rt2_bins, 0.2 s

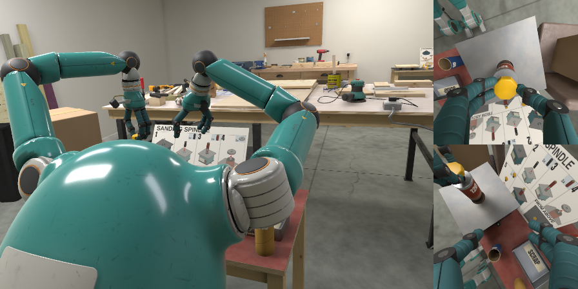R 484 99 1024, 24 40 -89, 86 -51 0, 76, tips 0 -47 146, 12 46 147, -12 46 147. L 461 284 1008, 1 1 -100, 33 94 1, 31, tips 0 25 145, 12 -22 146, -12 -23 146. Base. Camera -422 -381 1279, 88 38 -29, 38 -92 -6

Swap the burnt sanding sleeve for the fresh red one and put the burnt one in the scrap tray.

0 128 128 128 128 128 128 101 128 128 128 128 128 128 128 128 128 128 128 128 126 127 209 223 128 128 128 128 128 128 128 128 128 128 128 128
